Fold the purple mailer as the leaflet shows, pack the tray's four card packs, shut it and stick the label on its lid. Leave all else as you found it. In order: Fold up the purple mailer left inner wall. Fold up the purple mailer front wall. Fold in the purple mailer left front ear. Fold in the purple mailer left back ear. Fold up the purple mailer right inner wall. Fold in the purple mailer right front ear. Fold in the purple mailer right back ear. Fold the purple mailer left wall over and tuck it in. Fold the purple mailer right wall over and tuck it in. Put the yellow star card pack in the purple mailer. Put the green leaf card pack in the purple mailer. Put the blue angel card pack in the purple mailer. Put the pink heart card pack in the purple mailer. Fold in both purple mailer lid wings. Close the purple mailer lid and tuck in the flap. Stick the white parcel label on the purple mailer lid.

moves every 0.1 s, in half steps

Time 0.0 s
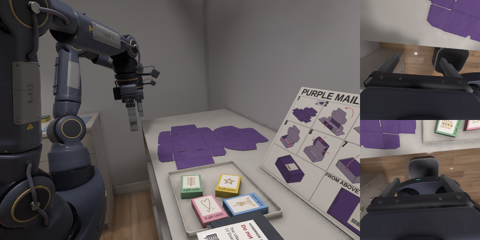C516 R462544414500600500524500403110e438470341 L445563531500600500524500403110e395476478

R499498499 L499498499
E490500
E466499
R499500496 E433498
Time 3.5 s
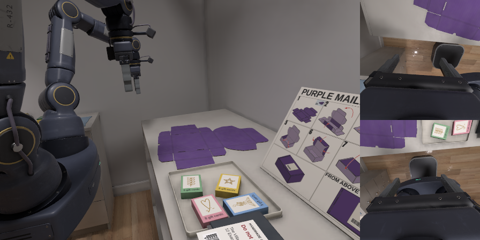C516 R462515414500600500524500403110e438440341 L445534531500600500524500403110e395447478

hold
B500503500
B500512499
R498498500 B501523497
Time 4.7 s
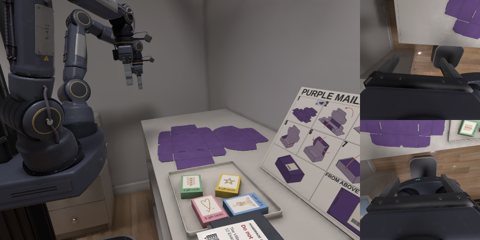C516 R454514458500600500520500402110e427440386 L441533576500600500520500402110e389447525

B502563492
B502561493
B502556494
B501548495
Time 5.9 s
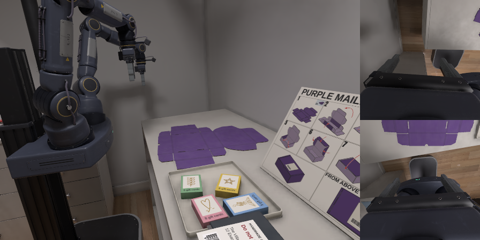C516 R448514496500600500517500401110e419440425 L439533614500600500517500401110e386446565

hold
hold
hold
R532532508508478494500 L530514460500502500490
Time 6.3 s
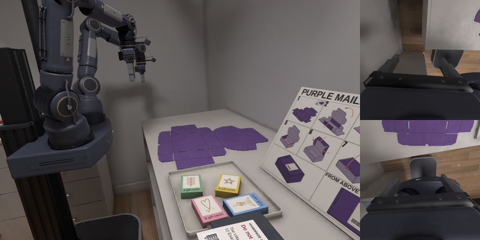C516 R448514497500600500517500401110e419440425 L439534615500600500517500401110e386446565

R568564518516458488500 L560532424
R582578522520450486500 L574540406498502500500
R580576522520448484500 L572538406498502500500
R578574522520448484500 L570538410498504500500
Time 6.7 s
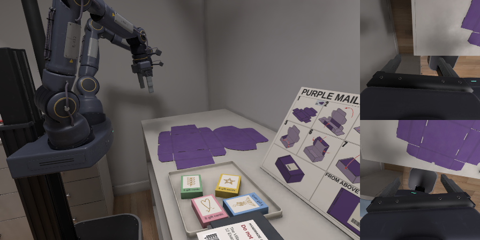C516 R464530502507599514550509414110e428443428 L454542597499600499515499401100e392448566

R578574522520448484500 L570536410498504498500
R578576524520448484500 L570538408
R576574524520450484500 L570536410498502498500
R576572524520450484500 L570536410498504498500
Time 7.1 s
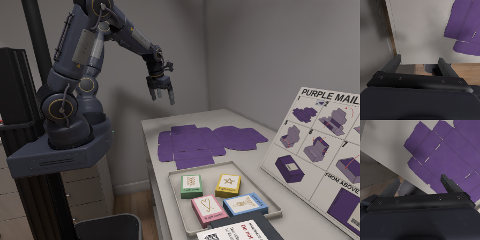C516 R481546507509595531580512441110e443451430 L470550577500600498513498401100e404451566

R576574524522450484500 L570538408
R572578526522450484500 L570538408498504500500
R562580530520450484500 L570536412
R550586538520448484500 L570540412498502498500
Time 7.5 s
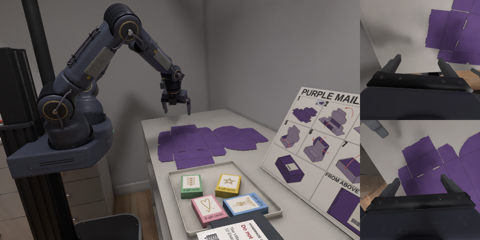C516 R495561512505589545595509472110e463470427 L483558560499600497511497401100e420457563

R536586542520450486500 L568548416498502498500
R520568534516462488500 L560566436498504498500
R510548524510476492500 L550582456498504498500
R504522512506488494500 L532574480
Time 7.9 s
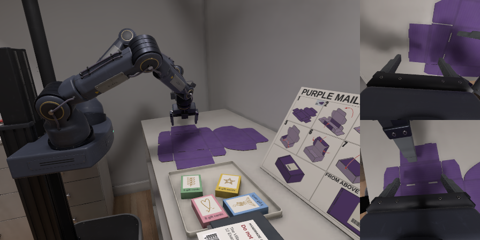C516 R502579520496582556600501506110e476491426 L499574543500600495508495400100e437467558

R500504504 L516550496
L504524500
hold
L498500500
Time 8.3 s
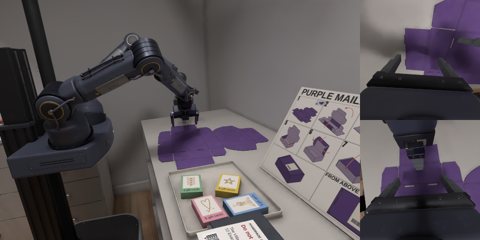C516 R503580521496582557600500508110e476492426 L501581543500600495508495400100e441472557

hold
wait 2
L498496500
R496496498 L496496500
hold
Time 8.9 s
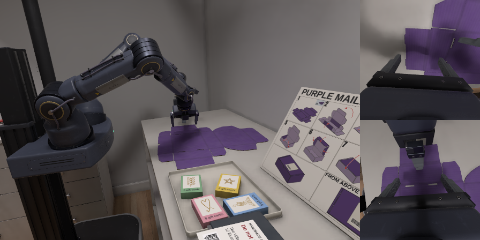C516 R503579521496582557600500508110e476492426 L501581543500600495508495400100e441472557

hold
hold
R500536500 L498524500
R498568500 L498550500
R498556500 L498548500
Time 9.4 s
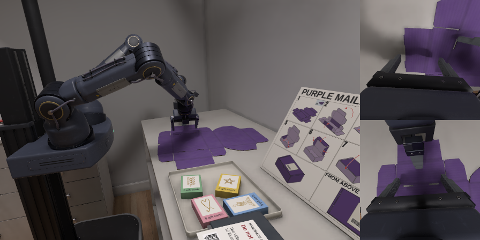C516 R502587521496582557600500508110e478497427 L501586543500600495508495400100e443475557

R498526500500500500500 L498530498
R498514500 L498520496
R496518500 L498516496
L500508492
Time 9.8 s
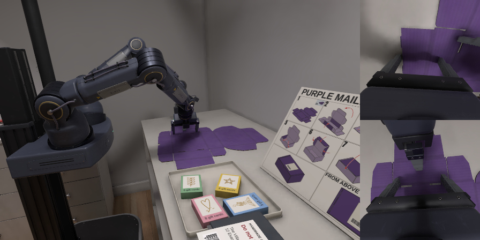C516 R503590521496582558600500508110e478500427 L501591542501600495508495400100e446478557

R496518502 L500504488
R496518504 L500504482
R496518506 L500502476
hold
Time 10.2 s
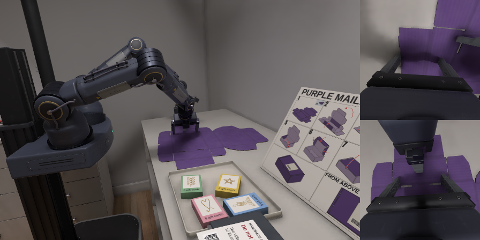C516 R503590521496582558600500508110e478500427 L501592541500600497508497400102e447478555

L500500482
L500490482
L500478482
L500468480
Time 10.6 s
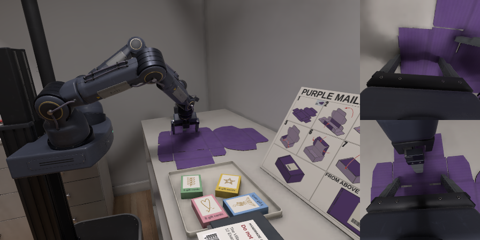C516 R503590521496582557600500508110e478499427 L501591541500600497508497400102e446476555

L500464478e486486508
L502462472
L500466472
R496518504 L500488496488500498500
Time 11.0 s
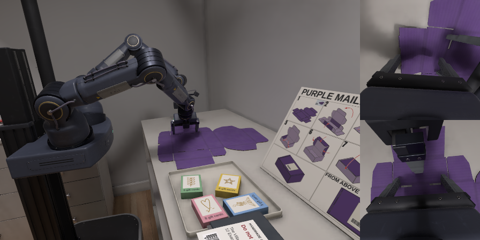C516 R503590521496582557600500508110e478500427 L501582539500600498509497400101e443473554

R496518502 L496516522482502498500
R496518500 L496534528482502498500
L498534518486500498500
L500524504490500500500
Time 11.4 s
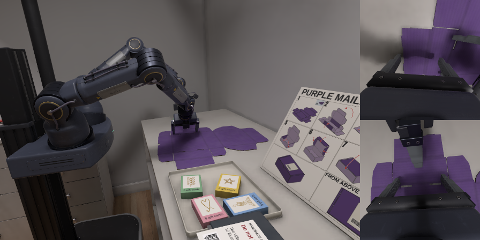C516 R503590521496581558600500508110e478500427 L501588543501599486508486401100e443478563

L500512496
L500500488498500500500
L500492484496500498490
R496518502 L500472488486500498500
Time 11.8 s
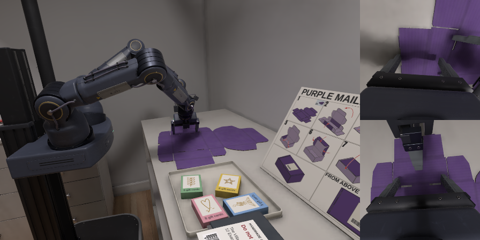C516 R503590521496581558600500508110e478500427 L501589541501599483508483402101e443479564

L500450488476500498500
L500440472478500498500
L502444456486500498468
R496518502 L502464452498500500500
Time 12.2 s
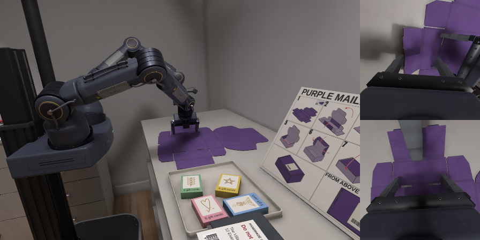C516 R503590521496582558600500508110e478500427 L501579540503596473508473404086e437475568

L502486446504502502467
L502506446498502500500
L502514448486500500487
L502518454476500498500
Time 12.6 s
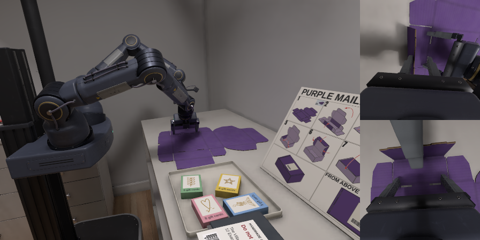C516 R503590521495581558600500508110e478500427 L502576529502596473508473404035e439474563

L502520460470500496500
L502528468468500496500
L502526478474500498500
L500494496494500500500
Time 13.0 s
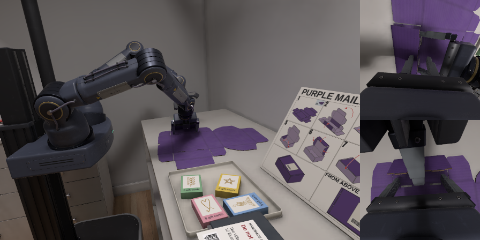C516 R503590521496581558600500508110e478500427 L502581523504589455507455411034e441483571

L498460516516500500500
L494446538530500502500
R496516500 L492450558534500504500
R496506502 L494466572532500502500
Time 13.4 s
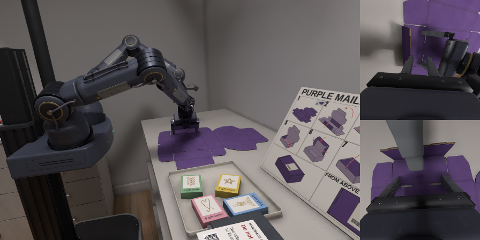C516 R503590521496581558600500508110e478500427 L502572530502595470508470405035e437472565

R496488502 L490480568528504502540
R496456502 L470484526520524498540
R498432494500500500460 L450480482512544496540
R506454464496500500460 L442482458508554494540
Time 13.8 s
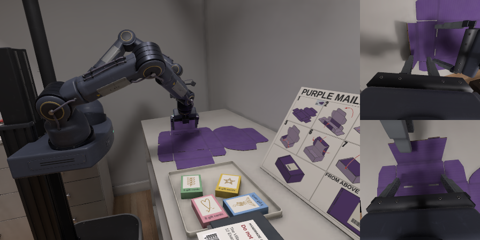C516 R502582521495582557600500508110e477494426 L496568536500599484490484402035e432466562

R514494434492500500460 L446490454508556494540
R520510422490500498500 L450500446508556494540e490486492
R518512420490500498500 L456506444508554494540
R518512422490500500500 L458512442506554494500
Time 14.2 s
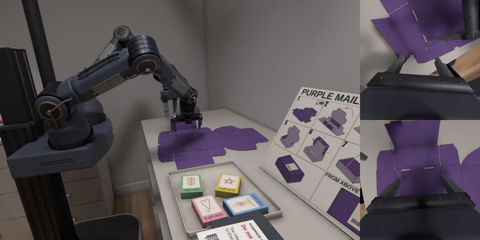C516 R506582506496586552600500508110e475491417 L485567525500600490450492414089e429462560

R516510424492500500500 L462514440506556496500
R514508442494500500500 L466518442508554496500
R508506462494500500460 L470520440508554494500
R502504482496500500460 L478526438506556494500
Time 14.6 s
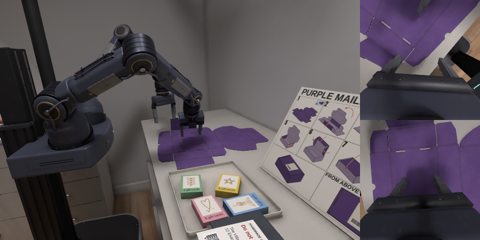C516 R509584493496588547600500508066e473490411 L478571513501600496419498441100e432461554

R500500494498500498460 L490530438506556494500
R498500500500500500469 L502536442506554494500
L510538446506552494500
L512530458506542496500
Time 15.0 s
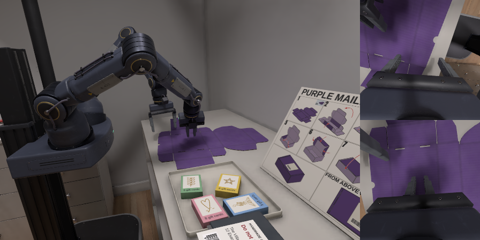C516 R509585492496588547600500508020e473490411 L478579500504600500402504479100e441466546

R498498500 L508520472504528498500
L502508488500514498500
hold
hold
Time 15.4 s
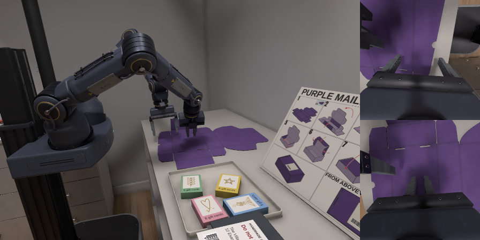C516 R509584492496588547600500508020e473490411 L479582496505600500400505492100e444469543

L500500500
R500502500 L500504500
R498516500 L498522500
R498530498 L498540500
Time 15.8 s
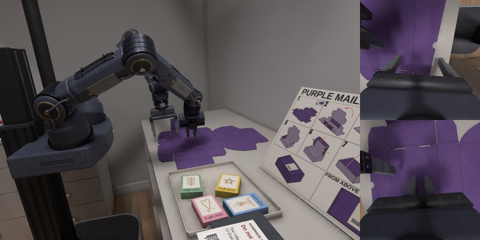C516 R509586492496588547600500508020e474491411 L479584496505600500400505492100e445470542

R498528498 L500540498
R500518500 L502530500
R498516500 L500520500
R498516500 L500516502
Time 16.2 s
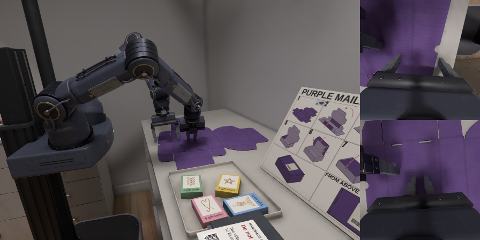C516 R510590492496588547600500508020e475494411 L480590496505600500400505492100e448474540

R496518500 L508510502
L514506502
R492518500 L520504502
R490518500 L522504504
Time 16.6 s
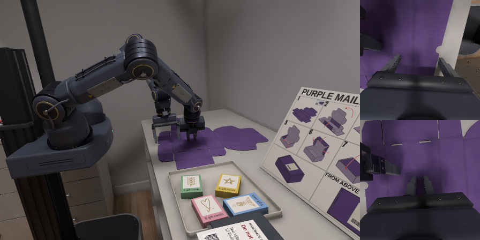C516 R510590492497588548600500508020e475494411 L481592496503600500400503492102e450476540

hold
L512500504
L512492504
L512480504
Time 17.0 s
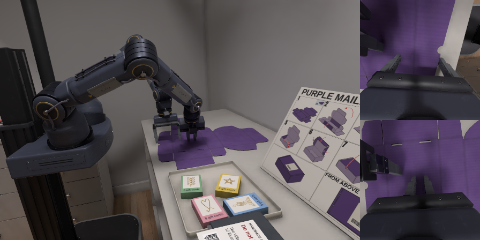C516 R510590492497588548600499507020e475494411 L482592496503600500400503492102e450476541

R488518500498498502500 L512470502
L514468500e490488510
L518466500
L520466502
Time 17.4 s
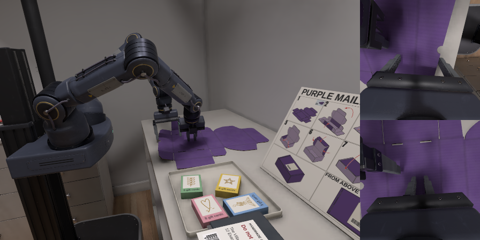C516 R510590492497588548600499507020e475494411 L482587496504600500400504492102e448474543

L516476500
L512488500
hold
hold
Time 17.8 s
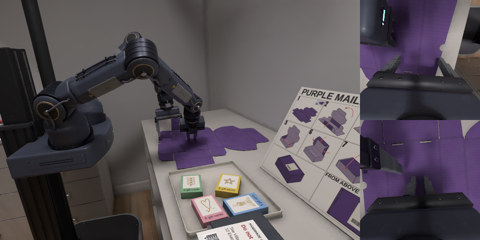C516 R510590492497588548600499507020e475494411 L485583496505600500400505492100e447473543

R492518500e506518500 L482508506502500494500
R494518500 L468520514502502488500
L470526524500502486500
L482526532500500486500
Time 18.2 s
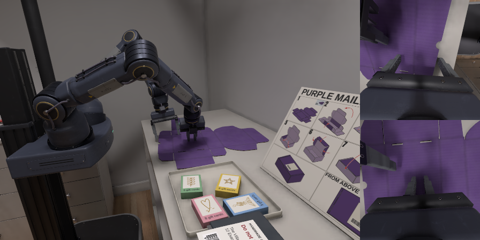C516 R510590492497588548600499508020e475495410 L480587499512599501401512493100e445470542

L492518524
L500510508
L510502502500500498500
L516494502502500494490
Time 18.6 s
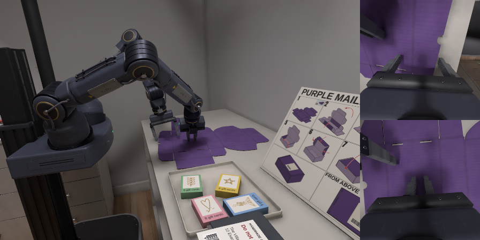C516 R510590492497588548600500508020e475495410 L480590502516599501402516493100e445469541

R494518500 L512474502502500484500
L508452502502500478500
L520440502502500480500
L532444504500500486477
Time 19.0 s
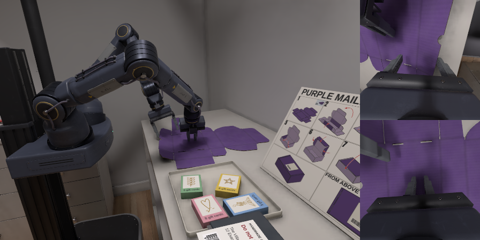C516 R510590492497588548600499508020e475495410 L482582502527596503404527493091e439462538

L542462506500500498500
L542482512500500508477
L534492518498500508500
L530496524498500502478
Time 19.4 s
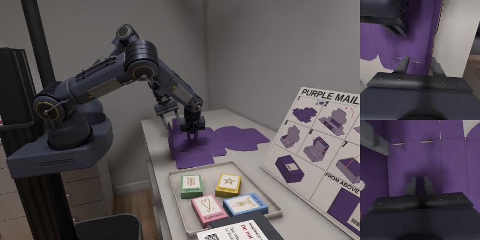C516 R510590492497588548600499508020e475495410 L490577504524597502403524493056e439464544

L528502524500500494500
L530508524502498488488
L528518522502498484500
L530526520502500484500
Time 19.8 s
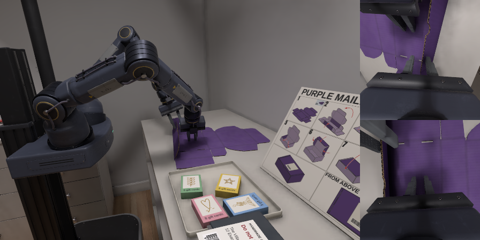C516 R510590492497588548600499508020e475495410 L496578509530595502405530493030e440465544

R490514500 L528532516502500488500
R490510500 L526534514502500490500
L518530512
L514530512
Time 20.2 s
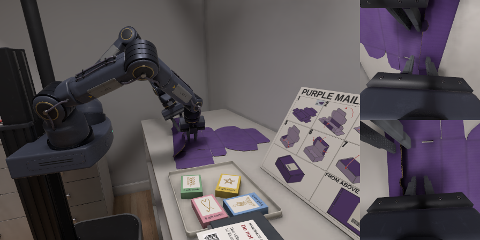C516 R510590492497588548600499508019e475495411 L500583510537593501407537494030e442467541

R492510500 L514532512504498498500
L512534512
hold
R494510500 L508526512
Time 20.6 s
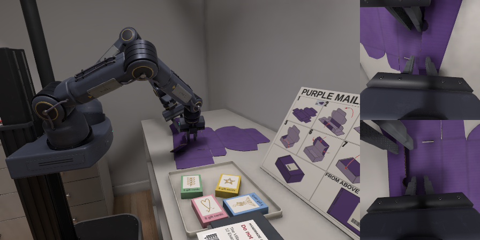C516 R510590492497588548600499508019e475495411 L501584510537593502407537493029e443468540

R494514500 L498506510502500500500
R494516500 L486484510502498504500
R494518500 L468466506502498510500
L450458502500500514500
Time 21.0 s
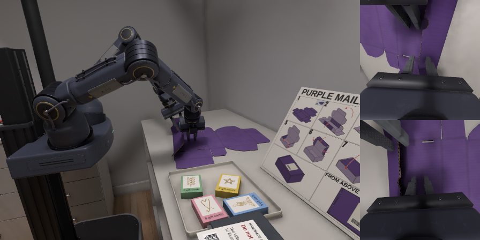C516 R510590492496588548600500508019e475495410 L498580511533594503406533493030e441465543

L436468496498500522500
L432480494498498528470
L440466498496486522500
L456450502494472512500
